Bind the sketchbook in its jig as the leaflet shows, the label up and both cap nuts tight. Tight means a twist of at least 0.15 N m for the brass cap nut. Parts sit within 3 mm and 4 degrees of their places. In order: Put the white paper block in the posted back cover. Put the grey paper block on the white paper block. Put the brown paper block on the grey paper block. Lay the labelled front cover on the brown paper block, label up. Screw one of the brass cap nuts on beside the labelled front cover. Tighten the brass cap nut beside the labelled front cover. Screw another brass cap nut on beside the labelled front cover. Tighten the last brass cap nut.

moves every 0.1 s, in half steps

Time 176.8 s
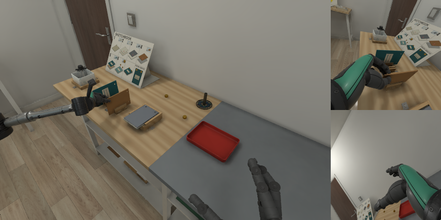C539 R522572288461489591585458531096t515488623i521606624m504606625r487607622l472604602e476660232 L423633434554561558573500432005t515464624i523445625m506443625r490460566l479461559e334616369

Lt500496500i500504500m500504500
Lt500498500i500504500m500504500
Lt500501500i500500499m500504500
Lt501492498i499503499m500502499r500500499
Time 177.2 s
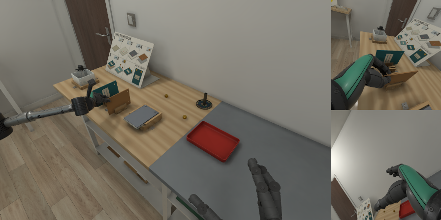C539 R522572288461489591585458531096t515488623i521606624m504606625r487607622l472604602e476660232 L423633433554561558573500432002t515464625i524447626m506446625r490460566l479461559e334616369

Lt502483494i498506497m499504497r500500497l500500498
Lt502478491i498509496m499507495
Li498510496r500500497l501500497
Lt502481493m499509496r500500497
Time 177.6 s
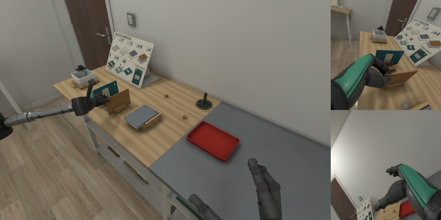C539 R522572288461489591585458531096t515488623i521606624m504606625r487607622l472604602e476660232 L423633434554561558573500432000t515460624i524447625m506446625r490460563l479461556e334616369

Lt502482493r500500497l501499498
L500488500r500500497l500500498
L500474500
L500450498t502481492r500499497l500500498
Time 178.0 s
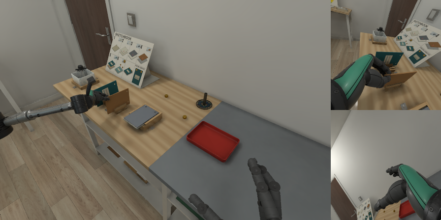C539 R522572288461489591585458531096t515488623i521606624m504606625r487607622l472604602e476660232 L423629434554562558573500432000t515461624i524447625m505447625r490460560l479460554e334615369

L498430498498500498500e505468507
L496410496493500493500e503460506
L493404495486500486500i497510496r500499498l500499499e504460504
L493408493482500480500e506464503
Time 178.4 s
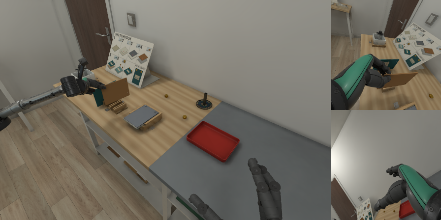C539 R522572288461489591585458531096t515488623i521606624m504606625r487607622l472604602e476660232 L422610433558561554573490433000t515461624i523447626m505447625r490459557l479459552e335608370

L495422491478498477500
L503448490475498475500r499499499l500499499
L511474489475498473500
L517496490475498473500
